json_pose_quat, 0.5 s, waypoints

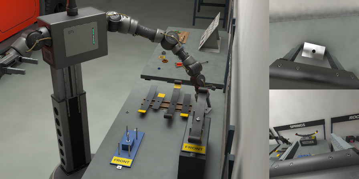R 435 -428 574, 75 66 -7, 66 -75 6, 110. L 583 622 19, 37 11 -92, 29 -96 0, 89. Camera 1709 -862 1169, -69 54 -49, 62 78 0
{"right": {"position": [0.435, -0.428, 0.574], "rotation": [0.221, -0.676, -0.279, -0.645], "gripper": 0.110}, "left": {"position": [0.583, 0.622, 0.019], "rotation": [0.029, -0.970, -0.144, -0.194], "gripper": 0.089}}

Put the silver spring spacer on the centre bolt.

{"right": {"rotation": [0.220, -0.676, -0.279, -0.645]}, "left": {"position": [0.582, 0.622, 0.017], "rotation": [0.028, -0.970, -0.144, -0.196]}}
